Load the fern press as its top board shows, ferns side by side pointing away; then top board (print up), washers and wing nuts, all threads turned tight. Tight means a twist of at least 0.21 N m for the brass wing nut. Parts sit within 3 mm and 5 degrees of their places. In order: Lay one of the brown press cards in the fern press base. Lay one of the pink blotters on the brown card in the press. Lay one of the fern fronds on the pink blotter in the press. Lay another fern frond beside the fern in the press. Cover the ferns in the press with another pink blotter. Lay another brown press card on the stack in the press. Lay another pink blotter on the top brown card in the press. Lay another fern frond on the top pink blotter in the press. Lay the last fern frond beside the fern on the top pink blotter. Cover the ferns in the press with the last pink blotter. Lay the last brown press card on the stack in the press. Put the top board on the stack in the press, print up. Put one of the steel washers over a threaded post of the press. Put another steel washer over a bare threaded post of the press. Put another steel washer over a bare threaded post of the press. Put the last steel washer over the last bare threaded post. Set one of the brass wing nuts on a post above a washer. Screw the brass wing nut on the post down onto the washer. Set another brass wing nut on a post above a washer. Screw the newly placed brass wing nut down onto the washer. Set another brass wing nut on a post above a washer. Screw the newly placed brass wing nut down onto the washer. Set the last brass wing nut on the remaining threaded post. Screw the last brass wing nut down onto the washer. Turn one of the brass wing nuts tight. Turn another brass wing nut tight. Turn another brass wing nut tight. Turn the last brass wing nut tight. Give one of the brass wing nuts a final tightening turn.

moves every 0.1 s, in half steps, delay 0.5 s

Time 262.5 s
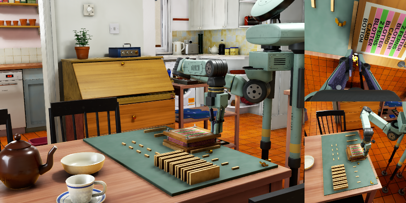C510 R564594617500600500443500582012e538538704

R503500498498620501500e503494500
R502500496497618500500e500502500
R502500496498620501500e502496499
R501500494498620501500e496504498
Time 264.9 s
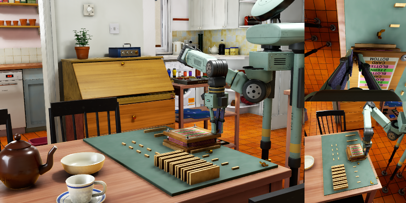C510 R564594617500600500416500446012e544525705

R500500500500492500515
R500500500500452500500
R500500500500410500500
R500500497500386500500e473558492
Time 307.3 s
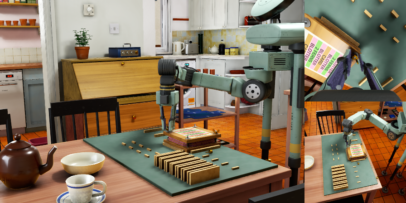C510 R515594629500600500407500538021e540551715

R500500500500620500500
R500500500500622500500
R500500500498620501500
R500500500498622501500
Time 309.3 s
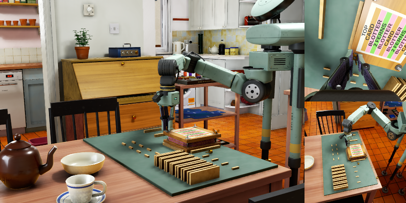C510 R516594629500600500566500425011e545533715

R498500501500620500500e499502498
R498500501500620500500e499502498
R498500501500622500500
R498500501500622500500
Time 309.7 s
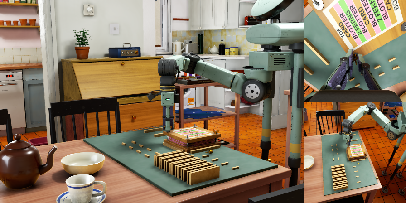C510 R515594629500600500486500401011e545533715

R498500501500596500500
R500500500500552500500
hold
hold
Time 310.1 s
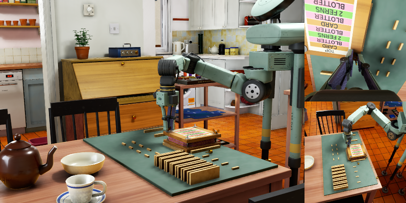C510 R515594629500600500417500445011e544534715

hold
R500500500500500500512
hold
hold
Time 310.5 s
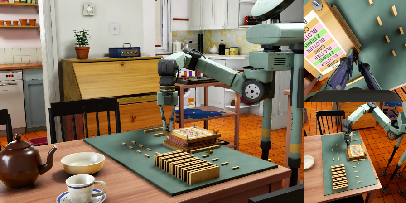C510 R515594629500600500400500506011e546528714

hold
hold
hold
R500500500500474500515
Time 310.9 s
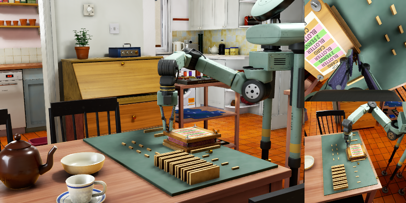C510 R515594629500600500400500507013e546528714

R500500500500430500500e489530505
R500500500500394500500
R500500500500380500500
R500500500502380499500
R502500499501380502500
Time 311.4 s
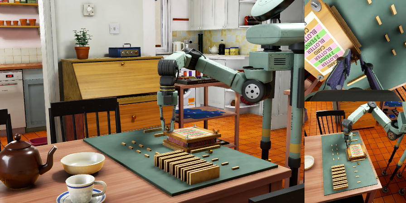C510 R515594629500600500400500507023e546528714

R502502499500378500500
R502500499500378500500e489536498
R500500500500378500500
R500500500501376502500
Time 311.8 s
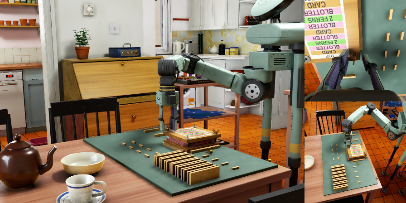C510 R515594629500600500416500446038e544535715

R501500502501378502500
R500500500500378500500
R500500500500378500500e499504498
R500500500500380500500
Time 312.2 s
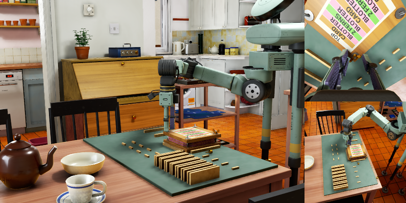C510 R515594629500600500484500401038e542541715

R501500502501378502500
R501502502500380500500e499504498
R500500500502380499500e503484500
R498498501501378502500
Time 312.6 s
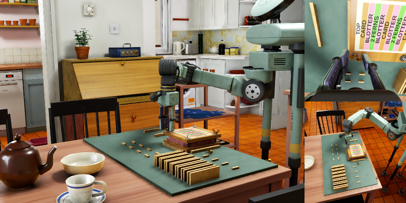C510 R516594629500600500564500423038e541547715

R498500501500378500500
R500502500500378500500e501502502
R500500500500380500500e503490500
R501498502501378502500
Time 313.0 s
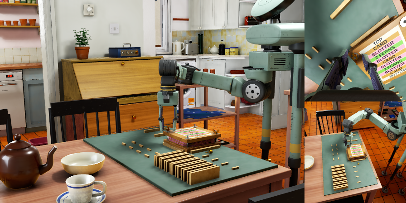C510 R516594629500600500600500498038e541548715

R498500501500378500500e498508501
R499502498500380500500e502490499
R500500500501378502500
R500500500501380502500
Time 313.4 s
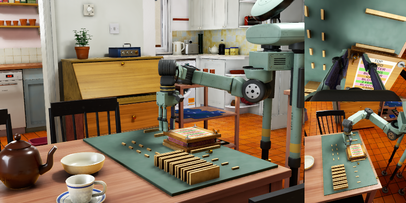C510 R515594630500600500575500566038e541548715

R498500501502380499500
R499500498502378499500
R499500498500402500500
R500500500500448500500
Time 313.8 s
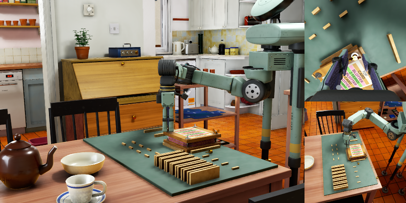C510 R515594630500600499488501599038e541547716

hold
hold
hold
R500500500500500500483
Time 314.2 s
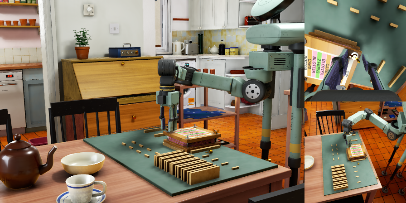C510 R515594630501600500418500557038e540550715

hold
hold
hold
hold
hold
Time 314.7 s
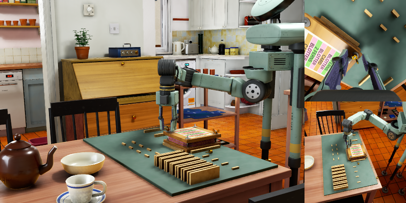C510 R515594630501600500407501537038e540552715

R500500500500526500479
R500502500500570500500
R500500500500606500500
R500500503500620500500
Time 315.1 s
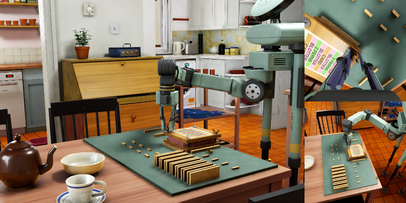C510 R515594630501600500407501537021e540552715

R500500500500622500500
R500500500500620500500
R502500499500622500500
R502500499500620500500
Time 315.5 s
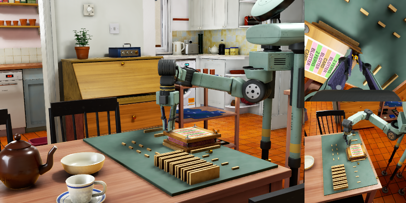C510 R515594629501600500417501555014e540551715

R502500499498624501500
R502500499498620501500
R502500499498622501500
R502500499498620501500
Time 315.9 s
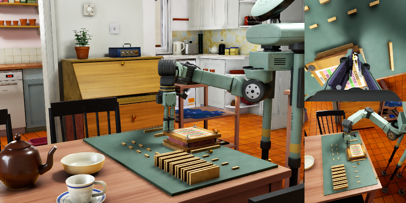C510 R515594630500600500487500599011e541545715

R499500498500622500500
R499500498500622500500e503488498
R499500498498620501500
R499500498498622501500e502496499
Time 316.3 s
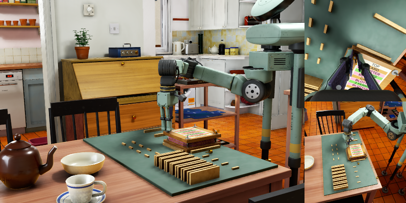C510 R516594630500600500566500575011e543539716

R499500498500622500500e497504500
R499500498500620500500e499500498
R499500498500622500500e497508500
R499500498501622502500e500500500
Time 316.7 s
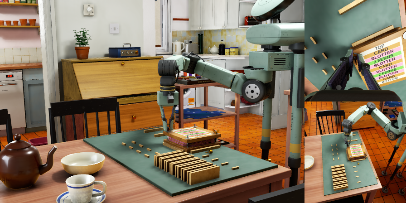C510 R516594629500600500600500500011e545533715

R498500501500622500500e500500500
R498500501500622500500e500500500
R498500501500620500500
R498500501500622500500e499502498
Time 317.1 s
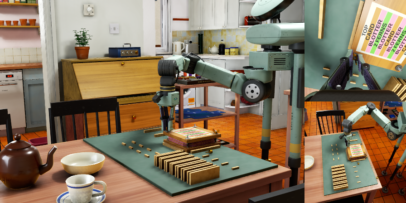C510 R516594629500600500566500425011e545533715

R498500501500622500500e499502498
R498500501500622500500
R500500500500622500500
R500500500500624500500
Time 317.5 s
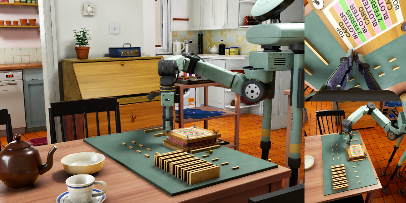C510 R515594629500600500487500401011e544534715

R500500500500598500500
R500500500500552500500e503488498
hold
hold
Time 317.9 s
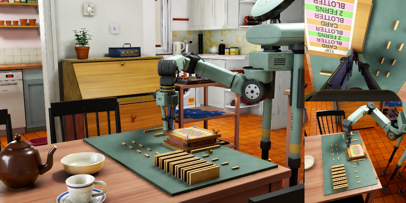C510 R515594629500600500417500444011e545532715

R500500500
R500500500500500500512
hold
hold
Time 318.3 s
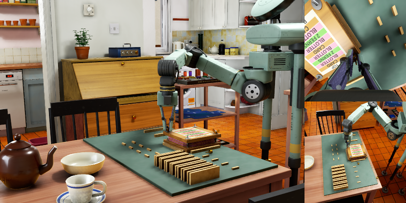C510 R515594629500600500400500506011e547526714

hold
hold
hold
R500500500500474500515
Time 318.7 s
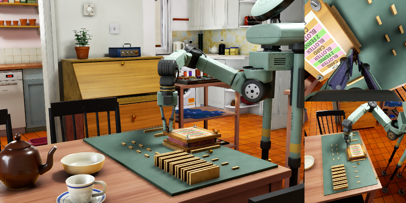C510 R515594629500600500400500507012e547526714

R500500500500428500500
R500500500500394500500
R500502500502380499500
R500500500502380499500
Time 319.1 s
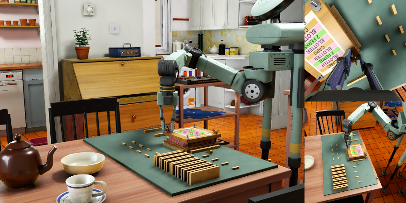C510 R515594629500600500400500507023e547526714

R502500499500380500500
R502500499500378500500e488540504
R502502499500378500500
R500500500500380500500
